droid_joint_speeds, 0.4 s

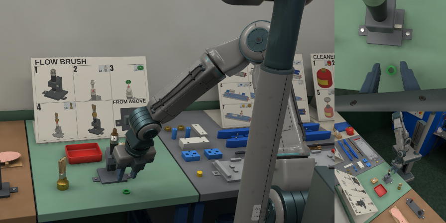R joints -6 31 53 123 -73 37 -91, 407 347 56, 38 16 -91, 39 -92 0, 34. Torso joints 491. Base. Camera -717 408 730, 91 -13 -38, -11 -99 8

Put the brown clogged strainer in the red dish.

[0.34, -0.21, 0.39, -0.39, 0.67, 0.29, -0.77, 0.69, 0.000, 0.000, 0.000, 0.000]
